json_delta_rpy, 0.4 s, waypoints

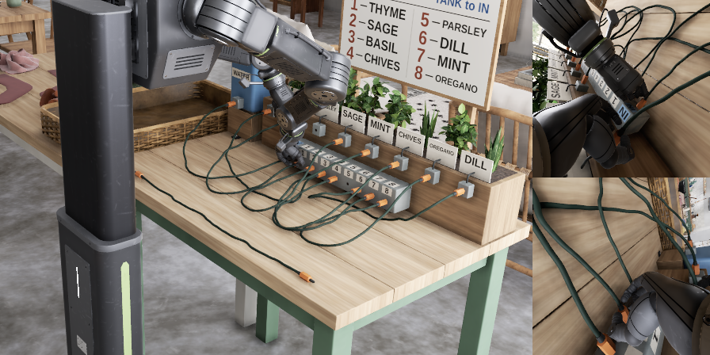R 518 42 31, 46 -23 -86, 0 97 -25, 10, tips 14 24 90, 14 55 92, 6 36 62, -8 34 55, -18 33 48. L 553 135 120, 33 24 -91, 0 97 26, 10, tips 14 -23 91, 14 -56 92, 5 -37 61, -9 -34 55, -18 -34 47. Base. Camera -812 -1364 826, 60 69 -39, 76 -64 4

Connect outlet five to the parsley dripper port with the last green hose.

{"right": {"position": {"x": -79.4, "y": -43.0, "z": 65.3}, "rotation": {"roll": 2.2, "pitch": -0.9, "yaw": -14.1}, "grip": 0.11, "thumb": {"thumb_x": 0.3, "thumb_y": 1.2, "thumb_z": 0.6}, "index": {"index_x": -0.2, "index_y": -0.3, "index_z": 0.1}, "middle": {"middle_x": 0.0, "middle_y": 0.0, "middle_z": 0.2}, "ring": {"ring_x": 0.0, "ring_y": 0.1, "ring_z": 1.4}, "little": {"little_x": 0.3, "little_y": -0.1, "little_z": 1.0}}, "left": {"position": {"x": -103.1, "y": 23.2, "z": 25.8}, "rotation": {"roll": -1.5, "pitch": -2.2, "yaw": 12.2}, "grip": 0.11, "thumb": {"thumb_x": 0.4, "thumb_y": -0.2, "thumb_z": -0.4}, "index": {"index_x": 0.1, "index_y": 0.9, "index_z": -0.5}, "middle": {"middle_x": 0.0, "middle_y": 0.3, "middle_z": 0.6}, "ring": {"ring_x": 0.0, "ring_y": -0.2, "ring_z": 0.5}, "little": {"little_x": 0.0, "little_y": 0.0, "little_z": 0.8}}, "base": {"forward": -0.6, "left": 0.1, "turn_left": 0.0}}
